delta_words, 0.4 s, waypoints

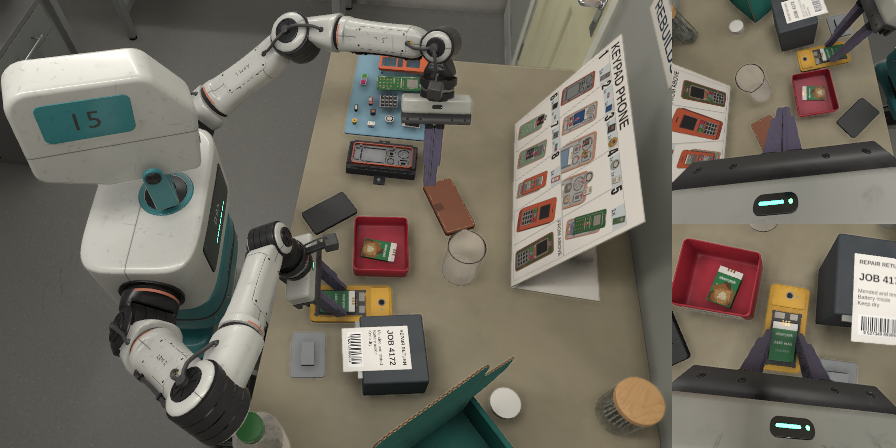R -23 1028 460, 43 90 -1, -1 0 -100, 45. L 163 892 660, -3 85 -53, -100 1 7, 0. Base. Camera 1053, -2 85 53, 100 3 0

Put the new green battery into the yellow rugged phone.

R down 4 near 1 tipleft 1 open 10 L right 1 tipaway 0 open 5 B500500500
